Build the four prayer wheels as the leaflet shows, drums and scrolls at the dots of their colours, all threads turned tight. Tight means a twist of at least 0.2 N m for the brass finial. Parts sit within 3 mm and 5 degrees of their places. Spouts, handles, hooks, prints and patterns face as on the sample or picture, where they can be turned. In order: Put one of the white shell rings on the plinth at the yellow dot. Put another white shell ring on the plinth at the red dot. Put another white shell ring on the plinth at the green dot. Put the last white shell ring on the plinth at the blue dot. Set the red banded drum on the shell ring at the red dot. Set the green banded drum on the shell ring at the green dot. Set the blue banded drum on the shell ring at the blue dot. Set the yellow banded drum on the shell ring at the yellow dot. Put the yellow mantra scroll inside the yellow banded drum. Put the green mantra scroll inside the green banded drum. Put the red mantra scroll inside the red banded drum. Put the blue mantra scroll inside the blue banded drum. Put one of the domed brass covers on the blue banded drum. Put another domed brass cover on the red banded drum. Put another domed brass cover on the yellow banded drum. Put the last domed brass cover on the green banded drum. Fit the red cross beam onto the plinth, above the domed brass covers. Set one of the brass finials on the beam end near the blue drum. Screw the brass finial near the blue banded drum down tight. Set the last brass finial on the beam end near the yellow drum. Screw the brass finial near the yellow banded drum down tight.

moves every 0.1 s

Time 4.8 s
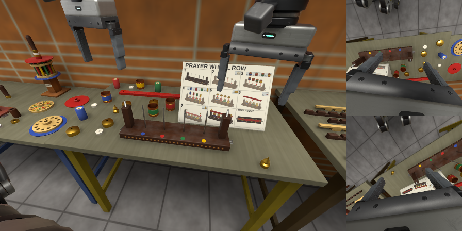C537 R540540319500600500412500547110e580498261 L456532344500600500412500547110e406493295 E529537

hold
hold
R502500500500502501500
R506500500501505502500
R510501500502509503500e513505496
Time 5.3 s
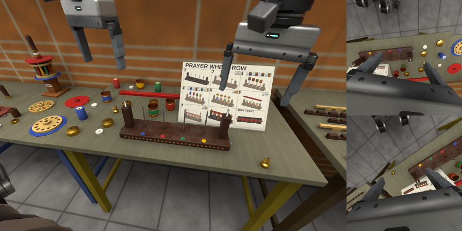C537 R542540319498600501415498552110e582498260 L456532344500600500412500547110e406493295 E529537

R513502499502512504500e518508495
R516502499502515505500e521509492
R520502498503519506500e525511489
R524503498504522508500e529514486
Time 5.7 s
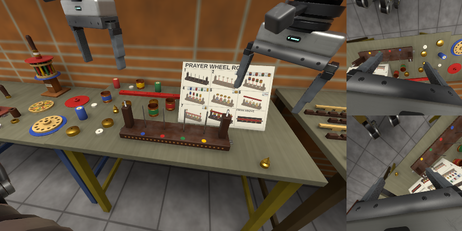C537 R550541319490599507431489572110e591502257 L456532344500600500412500547110e406493295 E529537

R527503497504525509500e531515483
R530503495503528509500e532517479
R533503493503530510500e533520475
R536504491504533511500e533521470
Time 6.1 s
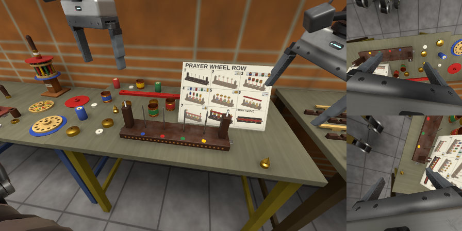C537 R563543316481596519471476593110e605510248 L456532344500600500412500547110e406493295 E529537

R539504489504535512500e532523465
R540504486504536513500e530524461
R541504484504538513500e526522459
R542503481504539513500e522522456
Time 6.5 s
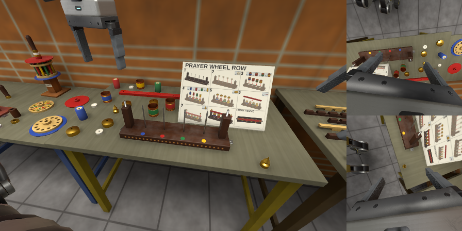C537 R581544310478590537530470591110e619520231 L456532344500600500412500547110e406493295 E529537

R541503477504538514500e518521453
R540503475504538514500e514520451
R539503473505538513500e509517451
R537502471505537512500e505515450
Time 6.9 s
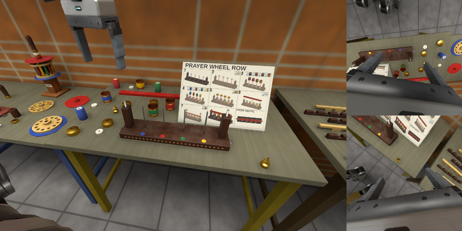C537 R599546299487583554579476556110e625529209 L456532344500600500412500547110e406493295 E529537

R533501470505535511500e501511451
R530500469506532510500e497508454
R526499470506530509500
R522499471506528508500
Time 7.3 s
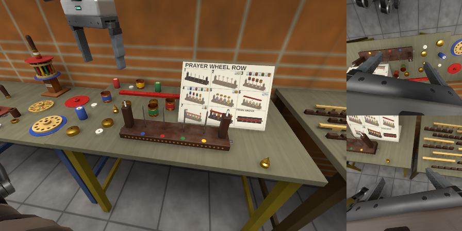C537 R612545286504577564599487510110e624532188 L456532344500600500412500547110e406493295 E529537

R519499473506525507500
R516498475505521506500
R512498478505518505500
R509499482504515504500
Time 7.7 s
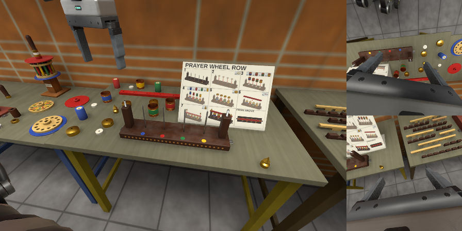C537 R618545275518572567598496478110e620532174 L456532344500600500412500547110e406492295 E529537

R507499485503512503500
R505499489503509502500
R503499493502506501500
R501499497
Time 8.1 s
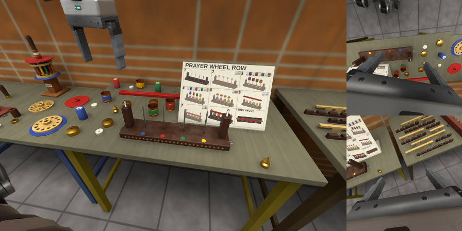C537 R620544271524570567594500467110e617532168 L456532344500600500412500547110e406492295 E529537

hold
R500500500
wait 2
L500500501
L499500504502500500500
L496499510506499500500
